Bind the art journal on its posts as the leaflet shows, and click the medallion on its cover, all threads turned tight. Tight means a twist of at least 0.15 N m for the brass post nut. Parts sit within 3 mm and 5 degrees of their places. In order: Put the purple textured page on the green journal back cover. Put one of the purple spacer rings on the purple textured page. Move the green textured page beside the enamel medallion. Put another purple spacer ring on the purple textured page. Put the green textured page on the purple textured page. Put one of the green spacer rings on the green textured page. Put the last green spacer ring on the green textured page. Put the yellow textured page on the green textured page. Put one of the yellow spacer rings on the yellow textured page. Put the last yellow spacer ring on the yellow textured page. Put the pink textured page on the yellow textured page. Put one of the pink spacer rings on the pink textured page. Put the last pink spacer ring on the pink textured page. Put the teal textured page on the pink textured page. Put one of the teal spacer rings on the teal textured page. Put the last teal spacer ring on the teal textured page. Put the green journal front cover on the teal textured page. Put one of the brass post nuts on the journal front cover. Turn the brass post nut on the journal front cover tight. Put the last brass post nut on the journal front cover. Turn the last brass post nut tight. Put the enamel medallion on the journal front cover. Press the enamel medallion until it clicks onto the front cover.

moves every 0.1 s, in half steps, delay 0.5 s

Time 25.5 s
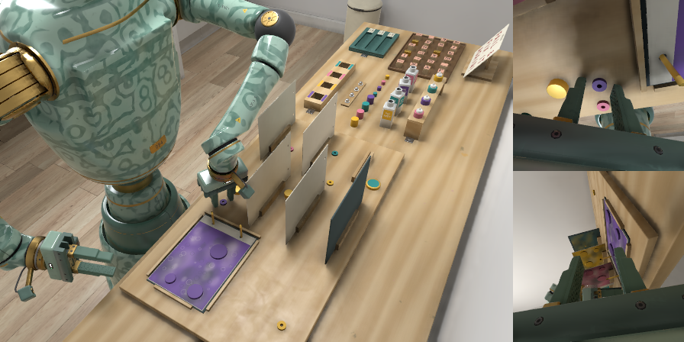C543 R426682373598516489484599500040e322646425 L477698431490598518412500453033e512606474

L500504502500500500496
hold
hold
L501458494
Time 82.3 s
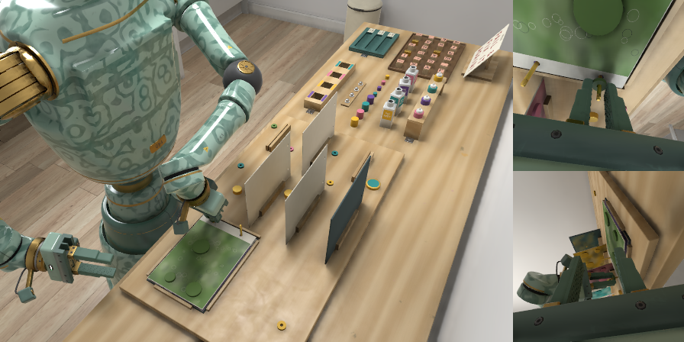C543 R426682372598516489484599501040e322646424 L474694413518594529415500552017e492631462

hold
hold
hold
hold
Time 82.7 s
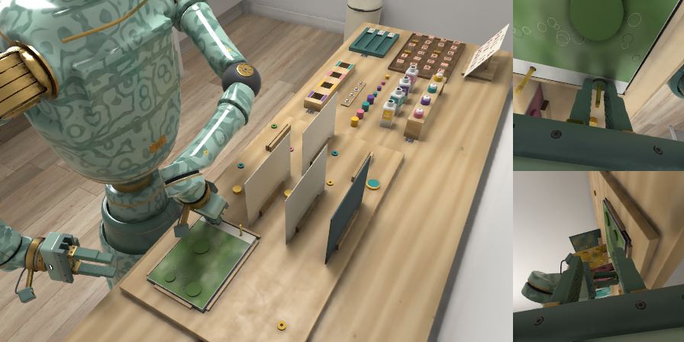C543 R426682373598516489484599501040e322646424 L474695413518594529415500552017e492632463

L513474529498486500500
L526452561498472500500
L535464583496464499500
L539486596496462499500e580486580
L540498602498460500500e572496591
L540500602498460500503e563496598
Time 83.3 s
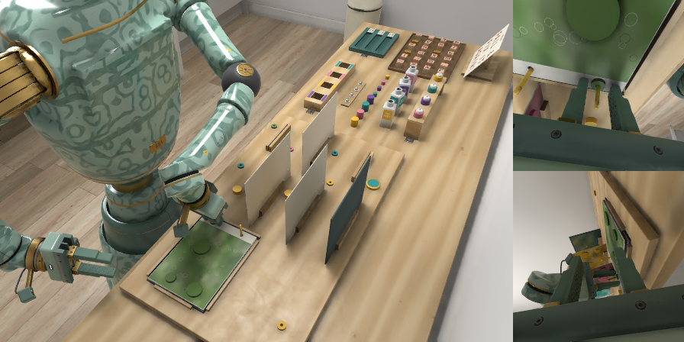C543 R426682372598515489485599501040e322646424 L474693415517594529413500548028e496630464

L540502600498462500500
L540502600498462500500
L540502600498460500500
L542502600498460500500e528496624
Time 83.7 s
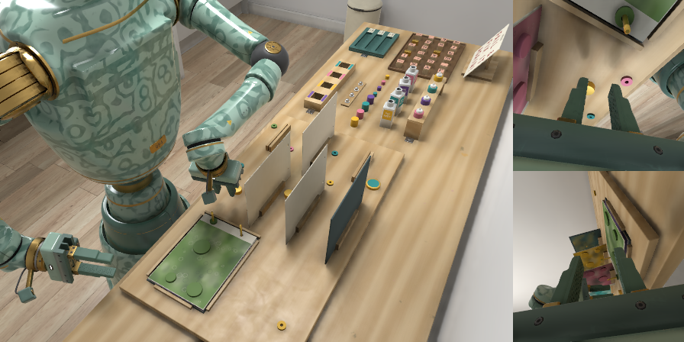C543 R426682372598516489485599501040e322646424 L482688435509595529403502522028e513626481

L542502602498460500500e515500628
L540502600496462499500
L538502600496462499500
L541502598498462500500
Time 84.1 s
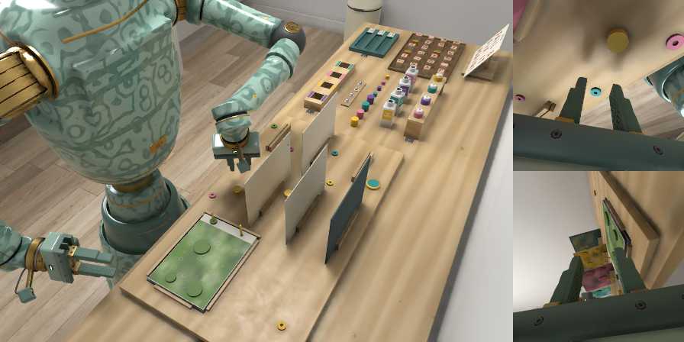C543 R426682372598516489484599501040e322646424 L490689454502596528400503497031e521625499

L541502598498462500500
L541502598496462499500
L541502596496462499500
L536502589498466500500
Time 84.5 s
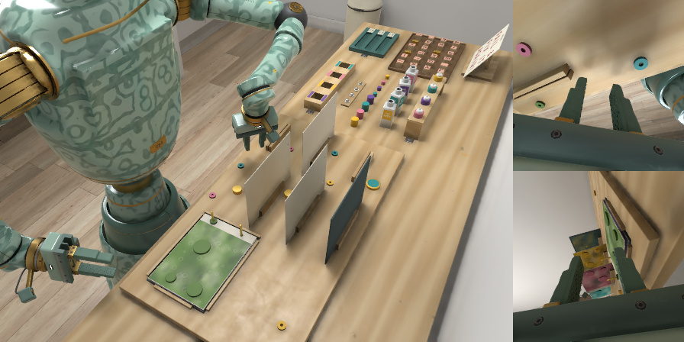C543 R426682373598515489485599501040e322646424 L499690476494597524405502468031e525624527

L523500555498478500500
L507500517
hold
hold
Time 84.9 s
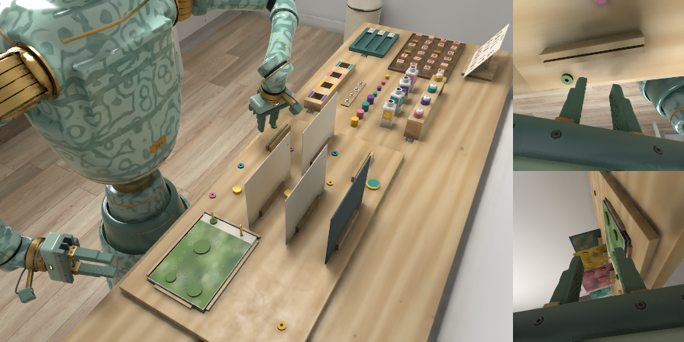C543 R426682373598516489484599501040e322646424 L508690498488598518419501441031e518619555

L500526498
L500548498
L500540498502500500500
L500518500
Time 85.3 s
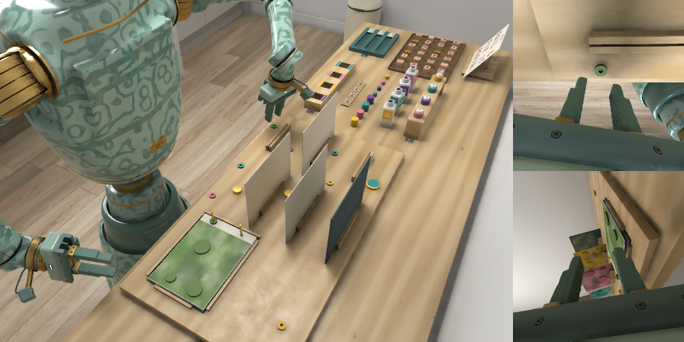C543 R426682372598516489484599501040e322646424 L512690508486598515428500431031e511615568

hold
hold
hold
L500502500500500500483
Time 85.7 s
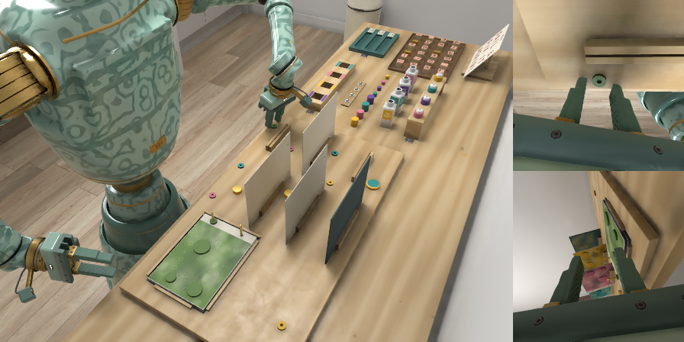C543 R426682373598516489484599501040e322646424 L512697508485598515428500431031e511618567

hold
hold
L500502502
L500502502500500500496
hold
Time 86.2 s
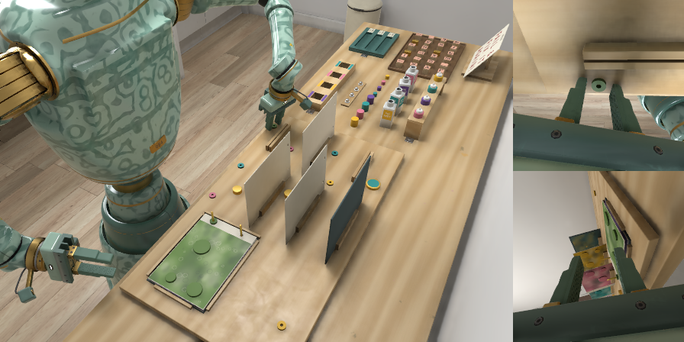C543 R426682373598516489484599501040e322646424 L512698508486598515428500431031e512618566

hold
L495466479
L489430454
L485424431
L481434418
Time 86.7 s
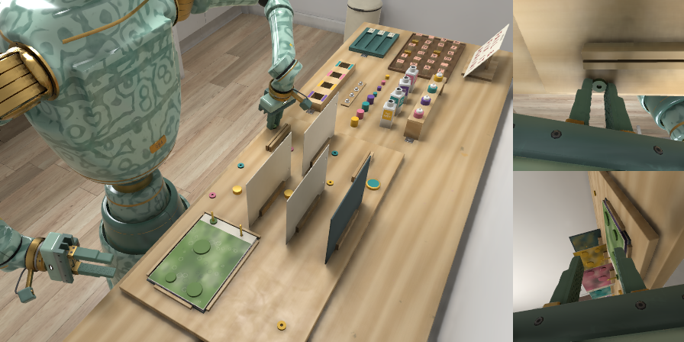C543 R426682372598516489484599501040e322646424 L512698507486598515428500431017e512619566

L482440414
L482444414
L480444414
L480444414
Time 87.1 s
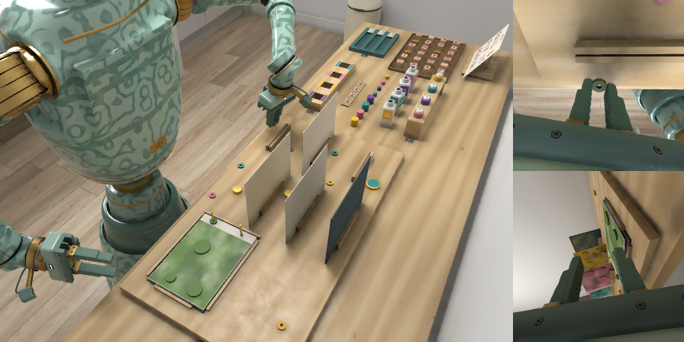C543 R426682373598516489484599501040e322646424 L511691503486598515428500431017e514617564

L480444412
L480444412
L480446412498502500500
L480450412498504500500
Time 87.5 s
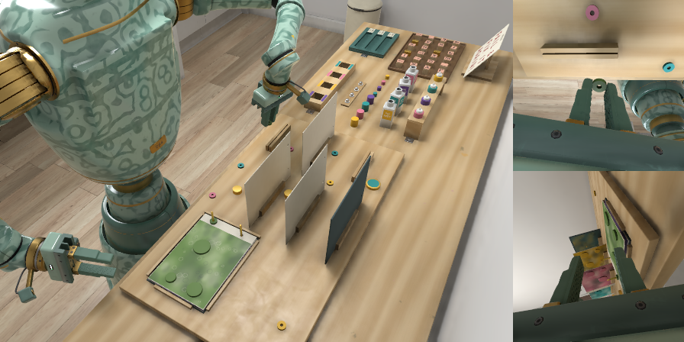C543 R426682373598516489484599501040e322646424 L507676482486598516428500431017e524613542

L479458409500508500500
L479466405500512500500e484484402
L480478401498518500500
L478490399498524500500
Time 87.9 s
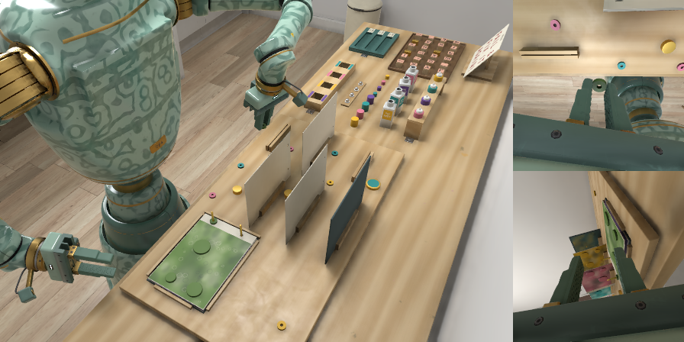C543 R426682372598516489484599501040e322646424 L503665464486598516428501431017e528607526

L478496399498528500500
L478500399498530500500
L480504399498530500500
L480510401498530500500e430526407
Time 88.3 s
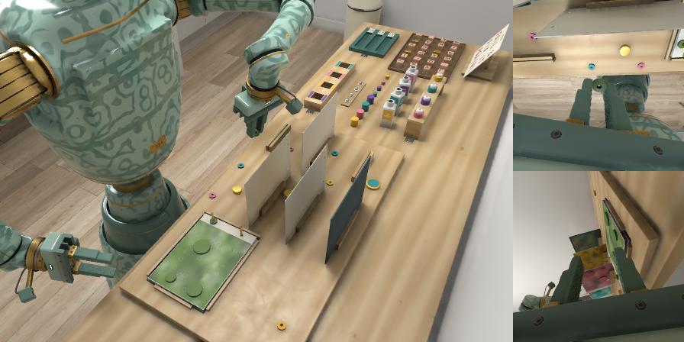C543 R426682372598516489484599501040e322646424 L498654441487598517422501437017e524600498

L483532410496534499500
L486558425496538499500
L491582454498538500500
L497600479498534498500
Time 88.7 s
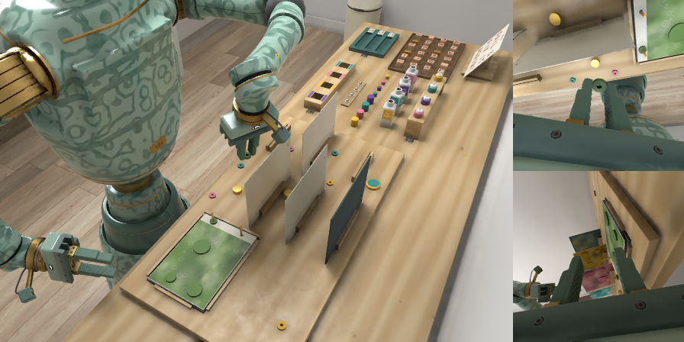C543 R426682372598516489484599501040e322646424 L494653421490598520412500452017e517600481

L503606494498532498500
L504600501498528500500
L504564503498518500500
hold
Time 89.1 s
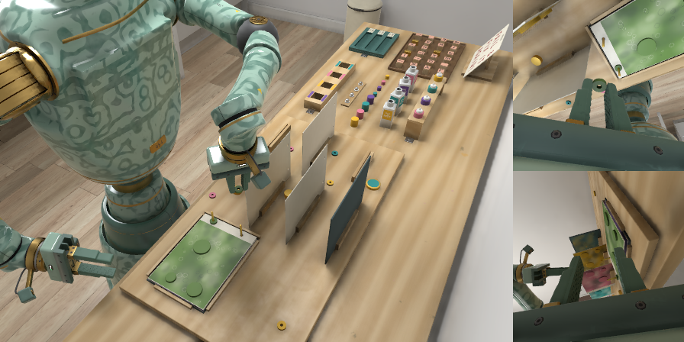C543 R426682372598516489484599501040e322646424 L490660401494598521403500476017e500607462

L502504502
hold
hold
hold
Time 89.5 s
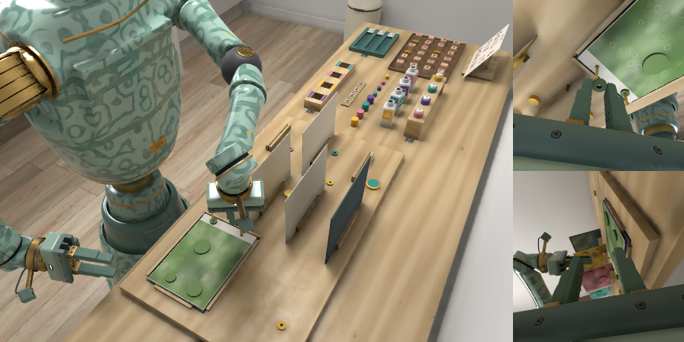C543 R426682372598516489484599501040e322646424 L490683398500598522400500501017e492623459

L502500502
hold
L502498502
hold
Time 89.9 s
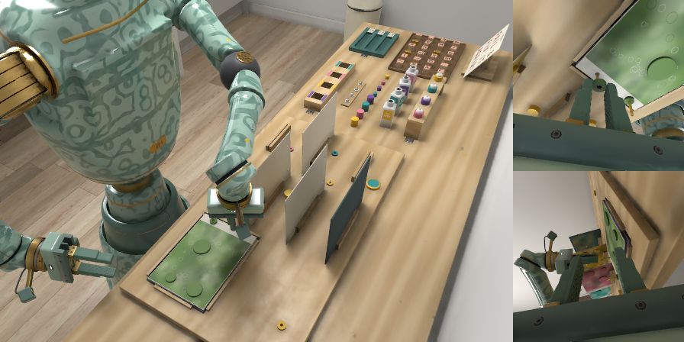C543 R426682372598516489484599501040e322646424 L490684398501598521400500503017e492623459

hold
hold
L499504516
L499506528
L502506523
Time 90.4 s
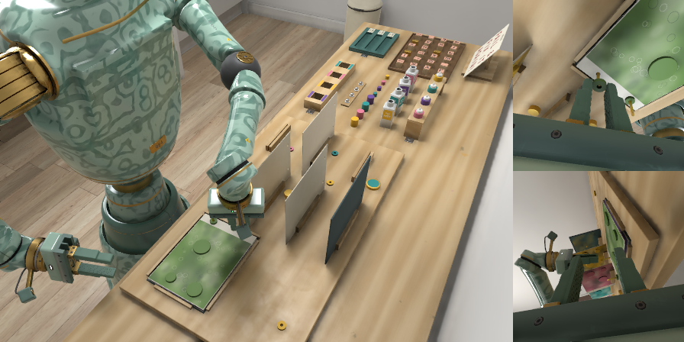C543 R426682372598516489484599501040e322646424 L490684399501598521400500503017e493623459

L501506508
L498508500
L498510500
L500510502
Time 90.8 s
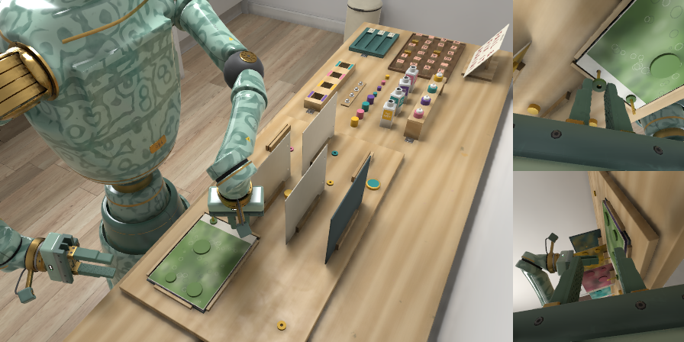C543 R426682372598516489485599501040e322646424 L490685401501598521400501503017e494624460

L502508502
L502504500
hold
hold
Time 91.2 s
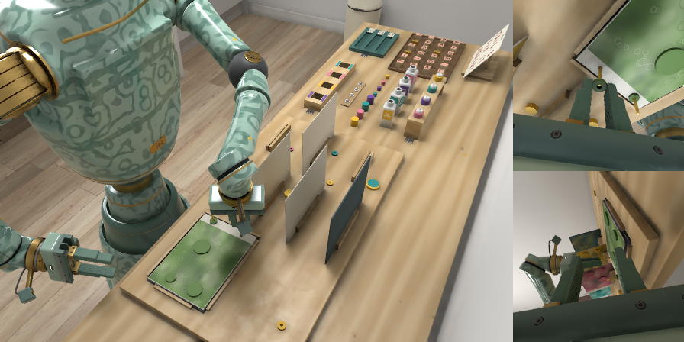C543 R426682372598516489484599501040e322646424 L490687403501598521400500503017e496625463

L500514500
L500526500
L500536502
L500530500
L500518500
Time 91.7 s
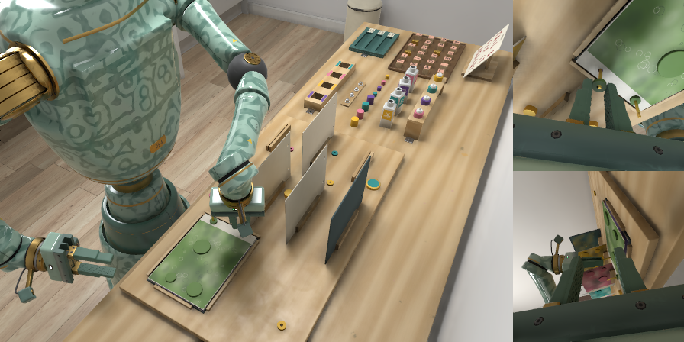C543 R426682372598516489484599501040e322646424 L490688403501598521400500503017e496626463

L500508502
L500504502
L500504502500500500512
hold
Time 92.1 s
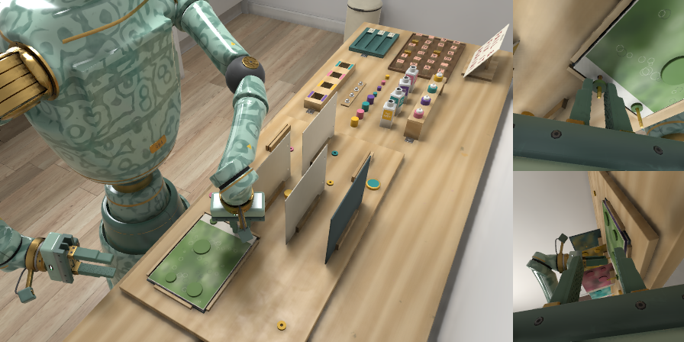C543 R426682372598516489484599501040e322646424 L490693403501598521400500503016e494628463

hold
hold
hold
hold
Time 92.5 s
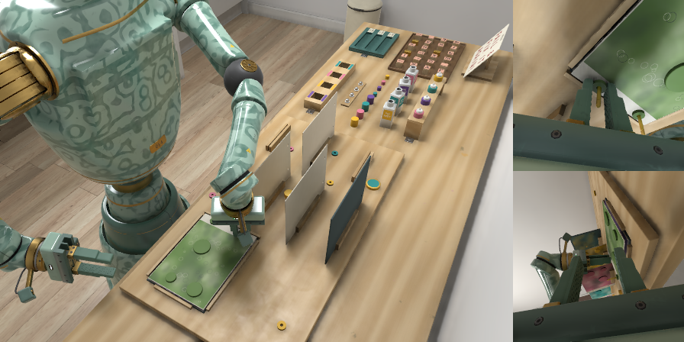C543 R426682373598516489484599501040e322646424 L490695403501598521400500503016e494630463

L498456500
L498410500
L500390500
L502390500
L506390503500502502500
L515394509496504501504
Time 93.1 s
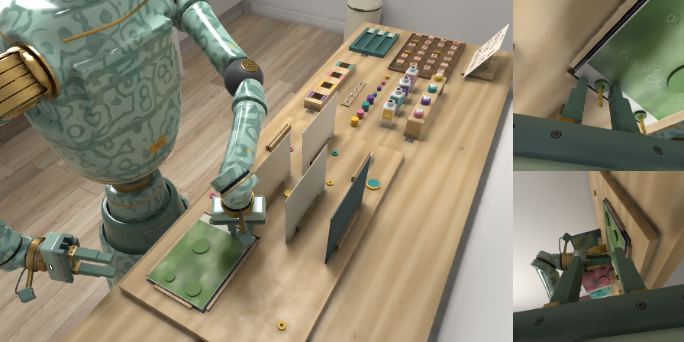C543 R426682373598516489484599501040e322646424 L491695403501598521400501503028e494630463

L539414523485510504500
L561438538477518504507
L579468550473524506500
L585492553470526507500
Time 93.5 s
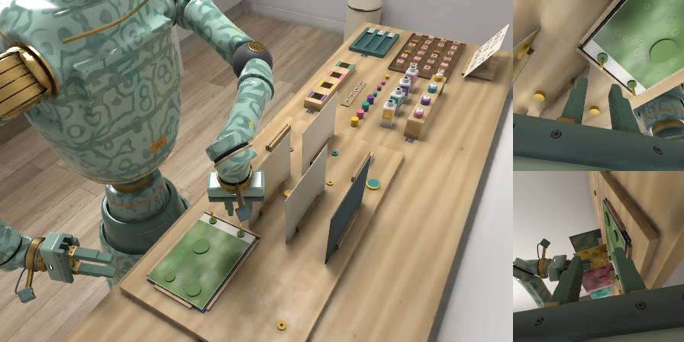C543 R426682373598516489485599501040e322646424 L491674403501598521400501503028e500618463

L585506553468526509500
L584510555468526511500e531572607
L584512557469528513500e516570598
L584514555469528513503e504560588
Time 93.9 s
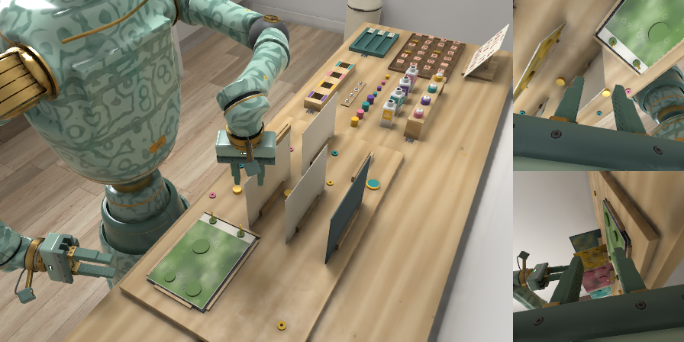C543 R426682372598515489485599501040e322646424 L498655407501600510401500511037e511608473

L582514554469526513500e497550577
L575512551472524512500e494540560
L545508532483516507500
L515502509494506501500
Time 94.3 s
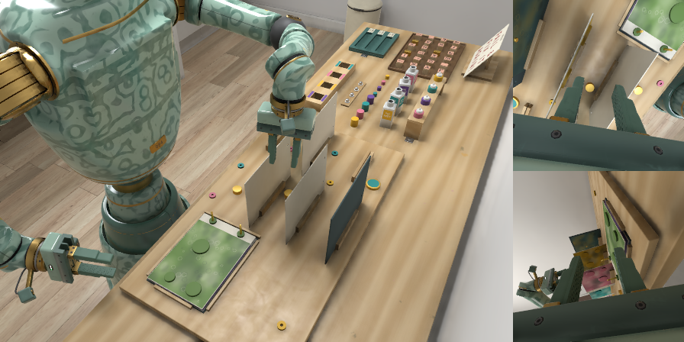C543 R426682372598516489484599501040e322646424 L517655419494599486405499531037e522621497

hold
hold
hold
hold
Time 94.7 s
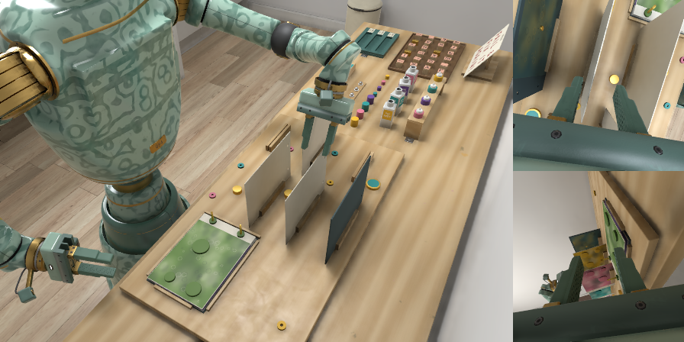C543 R426682373598516489484599501040e322646424 L535658432479592466413499550040e521632514

hold
hold
hold
hold
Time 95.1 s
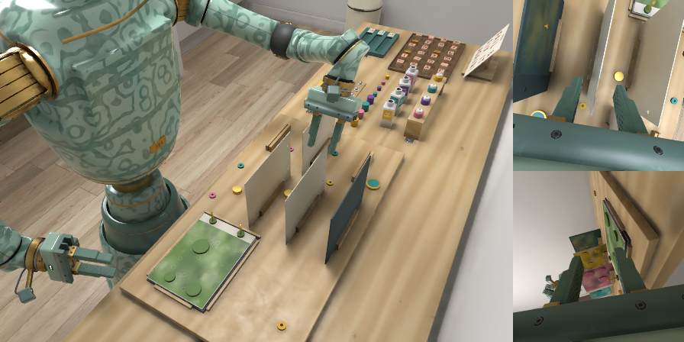C543 R426682372598516489484599501040e322646424 L537658433478591464415500552040e521633515

L498498500
hold
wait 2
R517462507479488490500 L500528502
R535426512459478481500 L498554502
